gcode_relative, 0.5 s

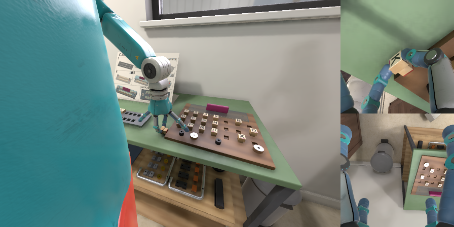R 450 -108 410, -1 0 -100, 0 100 0, 126, tips 0 -73 123, 72 0 123, 0 72 123, -72 0 123. L 271 400 23, 2 -3 -100, 79 61 0, 18, tips 0 16 123, 98 0 106, 0 -16 123, -98 0 106. Base. Head 60 30. Camera 122 78 291, 43 75 -50, 87 -50 0

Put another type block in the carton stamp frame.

T2 G91 G1 X2.0 Y-2.1 Z0.3 A0.0 B0.0 C0.0 S3.4
